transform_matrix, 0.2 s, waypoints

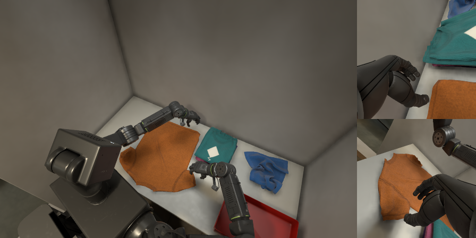R 424 -110 120, -4 14 -99, -23 96 14, 41, tips 12 13 104, 18 66 106, 3 66 105, -11 66 102, -24 68 92. L 667 108 125, 5 -2 -100, -88 47 -5, 40, tips 13 -13 105, 18 -66 105, 3 -66 106, -10 -67 102, -23 -69 92. Base. Camera 79 -299 1069, 46 42 -78, 66 -75 -1
right matrix: -0.972 -0.231 -0.036 0.424 -0.234 0.963 0.137 -0.110 0.003 0.141 -0.990 0.120; gripper: 0.041; thumb: 0.012 0.013 0.104; index: 0.018 0.066 0.106; middle: 0.003 0.066 0.105; ring: -0.011 0.066 0.102; little: -0.024 0.068 0.092
left matrix: -0.468 -0.883 0.048 0.667 -0.884 0.467 -0.022 0.108 -0.003 -0.052 -0.999 0.125; gripper: 0.040; thumb: 0.013 -0.013 0.105; index: 0.018 -0.066 0.105; middle: 0.003 -0.066 0.106; ring: -0.010 -0.067 0.102; little: -0.023 -0.069 0.092
base: 0.000 0.000 0.000

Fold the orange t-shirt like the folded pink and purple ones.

right matrix: -0.972 -0.232 -0.036 0.424 -0.234 0.963 0.136 -0.109 0.003 0.140 -0.990 0.100; index: 0.018 0.065 0.106; middle: 0.003 0.065 0.105; ring: -0.011 0.065 0.102
left matrix: -0.467 -0.883 0.048 0.667 -0.884 0.467 -0.021 0.107 -0.004 -0.052 -0.999 0.106; gripper: 0.041; little: -0.023 -0.068 0.092
